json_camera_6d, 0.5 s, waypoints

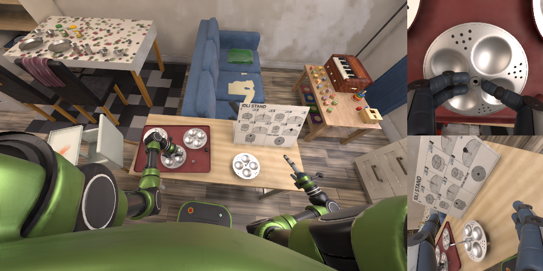R 472 170 816, -8 -43 90, 55 73 40, 126, tips 0 -75 146, 12 74 147, -12 74 147. L -204 139 1014, 0 49 87, 100 5 -3, 18, tips 0 18 129, 12 -17 131, -12 -17 131. Base. Camera 971, 0 -49 -87
{"right": {"position": [0.472, 0.170, 0.816], "rotation": [0.833, -0.524, -0.176, 0.546, 0.734, 0.404], "gripper": 0.126, "thumb": [0.000, -0.075, 0.146], "index": [0.012, 0.074, 0.147], "middle": [-0.012, 0.074, 0.147]}, "left": {"position": [-0.204, 0.139, 1.014], "rotation": [0.059, -0.871, 0.489, 0.998, 0.051, -0.030], "gripper": 0.018, "thumb": [0.000, 0.018, 0.129], "index": [0.012, -0.017, 0.131], "middle": [-0.012, -0.017, 0.131]}, "base": [0.000, 0.000, 0.000]}

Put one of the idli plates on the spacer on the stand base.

{"right": {"position": [0.472, 0.170, 0.816], "rotation": [0.833, -0.524, -0.176, 0.546, 0.734, 0.404], "gripper": 0.126, "thumb": [0.000, -0.075, 0.146], "index": [0.012, 0.074, 0.147], "middle": [-0.012, 0.074, 0.147]}, "left": {"position": [-0.204, 0.141, 1.017], "rotation": [0.059, -0.871, 0.488, 0.998, 0.052, -0.029], "gripper": 0.011, "thumb": [0.000, 0.015, 0.129], "index": [0.012, -0.012, 0.131], "middle": [-0.012, -0.012, 0.131]}, "base": [0.000, 0.000, 0.000]}
